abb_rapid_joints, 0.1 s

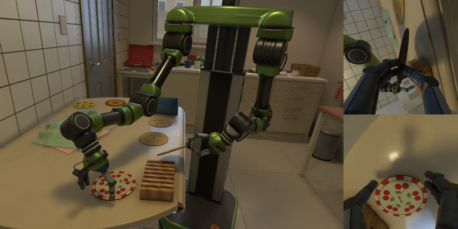R joints 8 41 58 40 -102 89, 692 -237 818, 0 -1 -100, 2 -100 1, 101, tips 0 -59 146, 12 58 146, -12 58 147. L joints -13 -22 133 26 -84 -77, 360 -19 888, 15 -95 -29, 31 32 -89, 0, tips 0 6 143, 12 -9 146, -12 -9 146. Torso joints 547. Base. Camera 1146 203 1342, -86 -35 -36, -40 92 6
T_ROB_R: MoveAbsJ [7.8,40.8,57.7,40.0,-102.2,88.8], vmax, fine, tool0;
T_ROB_R: g_MoveTo 100.5;
T_ROB_R: Set_thumb [0.0,-59.4,145.7];
T_ROB_R: Set_index [11.5,58.3,146.5];
T_ROB_R: Set_middle [-11.5,58.3,147.0];
T_ROB_L: MoveAbsJ [-13.0,-22.0,133.1,25.9,-83.6,-76.7], vmax, fine, tool0;
T_ROB_L: g_MoveTo 0.0;
T_ROB_L: Set_thumb [0.0,6.0,143.5];
T_ROB_L: Set_index [11.5,-9.0,146.0];
T_ROB_L: Set_middle [-11.5,-8.8,146.0];
Set_torso [547.0];
Set_base [0.0,0.0,0.0];

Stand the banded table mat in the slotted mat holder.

T_ROB_R: g_MoveTo 99.9;
T_ROB_R: Set_thumb [0.0,-59.3,145.8];
T_ROB_R: Set_index [11.5,58.1,146.5];
T_ROB_R: Set_middle [-11.5,57.8,146.4];
T_ROB_L: MoveAbsJ [-14.4,-14.9,134.7,20.1,-91.1,-80.5], vmax, fine, tool0;
T_ROB_L: g_MoveTo 0.2;
T_ROB_L: Set_thumb [0.0,-19.1,127.9];
T_ROB_L: Set_index [11.5,14.3,133.8];
T_ROB_L: Set_middle [-11.5,15.8,132.4];
Set_base [-0.1,0.0,0.0];
